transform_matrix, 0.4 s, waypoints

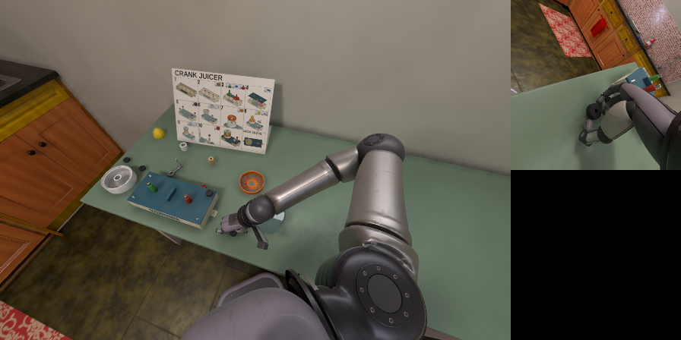R 314 -26 1, 0 0 -100, 36 93 0, 22, tips 13 15 90, 14 64 91, 5 36 62, -8 33 55. Base. Head -22 55. Camera 118 -29 631, 53 -21 -82, -37 -93 0
matrix: -0.932 0.362 -0.002 0.314 0.362 0.932 -0.001 -0.026 0.002 -0.002 -1.000 0.001; gripper: 0.022; thumb: 0.013 0.015 0.090; index: 0.014 0.064 0.091; middle: 0.005 0.036 0.062; ring: -0.008 0.033 0.055
base: 0.000 0.000 0.000
head: -0.383 0.958

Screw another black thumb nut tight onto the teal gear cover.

matrix: -0.932 0.362 -0.002 0.314 0.362 0.932 -0.001 -0.027 0.002 -0.002 -1.000 0.001; gripper: 0.014; thumb: 0.014 0.020 0.090; index: 0.014 0.056 0.091; middle: 0.005 0.036 0.063; ring: -0.008 0.033 0.056
head: -0.381 0.957
